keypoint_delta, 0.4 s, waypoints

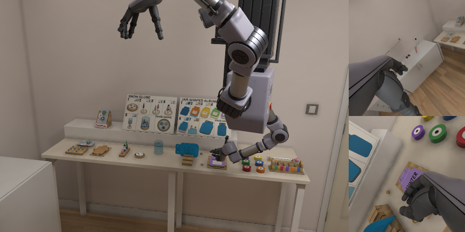R 284 825 1862, -75 27 60, 60 66 45, 12, tips 15 33 125, 22 60 125, 5 60 125, -11 40 66, -27 37 59. L -98 30 983, 0 100 0, 93 0 -37, 96, tips 15 12 123, 26 -105 124, 5 -106 125, -16 -106 122, -40 -102 103. Base. Camera 1783, 1 29 96, 100 -2 0

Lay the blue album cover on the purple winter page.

R497490547476525440475508468t500500500i500500500m500500500r500500500l499500499 L500500500 B500500500
